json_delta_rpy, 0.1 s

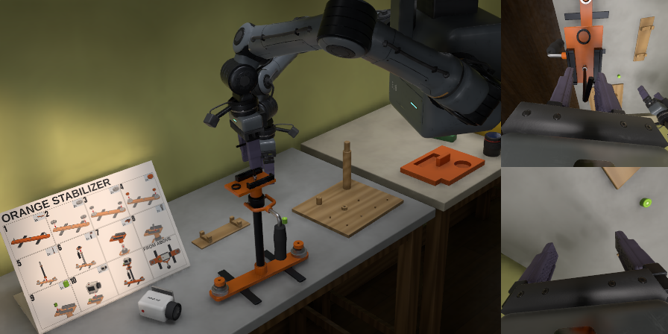R 395 -309 104, 0 0 -100, 0 100 0, 94. L 487 67 345, -8 0 -100, 23 -97 -2, 36. Base. Camera 671 1467 1049, -11 -88 -46, -99 16 -6

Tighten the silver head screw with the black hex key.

{"left": {"grip": 0.00}}
